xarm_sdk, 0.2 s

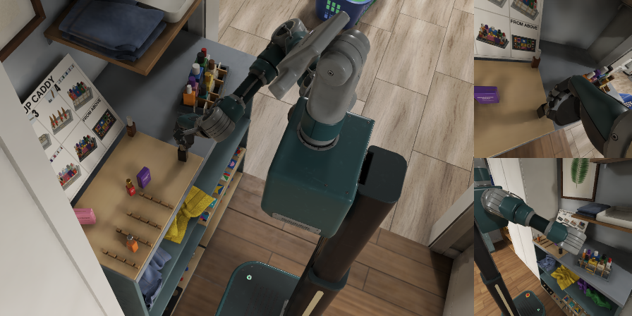R 425 -174 94, 13 16 -98, 77 -63 0, 11, tips 15 32 124, 24 58 125, 6 58 125, -10 40 66, -21 39 59. Base. Camera 42 571 1321, 15 -52 -84, -93 -36 6
arm.set_servo_cartesian([425.4, -173.7, 94.3, 179.8, -12.0, 50.7])
arm.set_gripper_position(99)
arm.move_thumb(14.6, 31.8, 124.3)
arm.move_index(24.2, 57.8, 125.4)
arm.move_middle(6.0, 58.2, 125.1)
arm.move_ring(-10.0, 40.2, 65.7)
arm.move_little(-21.3, 38.9, 59.0)
base.move(0.0, 0.0, 0.0)

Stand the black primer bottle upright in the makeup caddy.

arm.set_servo_cartesian([424.7, -173.4, 100.8, 179.7, -12.1, 50.8])
arm.set_gripper_position(0)
arm.move_thumb(16.1, 47.3, 119.7)
arm.move_index(23.0, 49.5, 123.2)
arm.move_middle(5.9, 55.1, 122.6)
arm.move_ring(-10.0, 40.2, 63.0)
arm.move_little(-20.2, 38.8, 56.2)
base.move(0.0, 0.2, 0.0)
